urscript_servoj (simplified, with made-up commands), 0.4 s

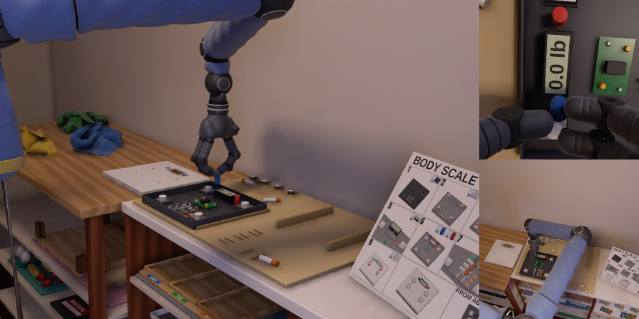R joints 97 17 -113 95 -69 5 -13, 757 1 85, -2 0 -100, -100 -1 2, 6, tips 0 -17 159, 15 14 161, -15 10 159. Torso joints 805. Base. Camera -240 -1405 588, 59 77 -26, 80 -61 2
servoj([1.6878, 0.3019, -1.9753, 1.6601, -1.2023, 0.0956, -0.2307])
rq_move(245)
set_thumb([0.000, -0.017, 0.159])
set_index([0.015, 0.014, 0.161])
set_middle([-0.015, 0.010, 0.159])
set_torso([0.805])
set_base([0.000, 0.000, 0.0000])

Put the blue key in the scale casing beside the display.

servoj([1.6669, 0.2795, -1.9825, 1.6362, -1.1778, 0.0837, -0.2296])
rq_move(255)
set_thumb([0.000, -0.014, 0.157])
set_index([0.015, 0.009, 0.159])
set_base([0.000, 0.000, -0.0004])
